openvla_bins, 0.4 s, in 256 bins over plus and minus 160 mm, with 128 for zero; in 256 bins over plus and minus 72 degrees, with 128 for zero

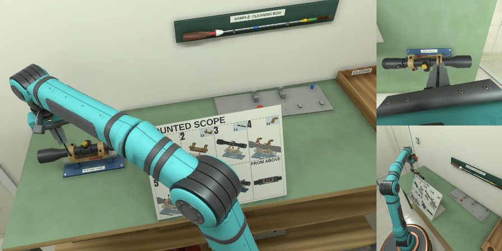R -402 44 998, 7 70 71, -94 29 -19, 4. Base. Camera 1757, -7 -69 -72

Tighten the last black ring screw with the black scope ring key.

128 128 129 122 70 68 10 128 128 128
